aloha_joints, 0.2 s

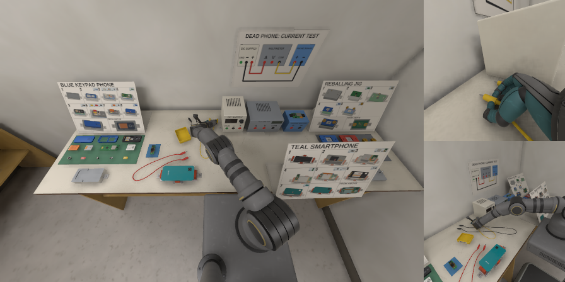R joints -30 85 -6 46 104 -48 3, 691 166 -1, 76 14 -63, 19 -98 0, 4, tips 15 26 90, 16 47 91, 5 36 62. Torso joints 574. Base. Camera 12 159 736, 57 0 -82, 0 -100 0
[-0.525, 1.483, -0.096, 0.804, 1.810, -0.833, 0.059, 0.05, 0.015, 0.026, 0.090, 0.016, 0.047, 0.091, 0.005, 0.036, 0.062, 0.574, 0.000, 0.000, 0.000]

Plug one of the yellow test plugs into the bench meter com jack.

[-0.525, 1.488, -0.096, 0.800, 1.810, -0.832, 0.060, 0.00, 0.017, 0.046, 0.078, 0.019, 0.032, 0.079, 0.005, 0.036, 0.060, 0.574, 0.000, 0.000, 0.000]
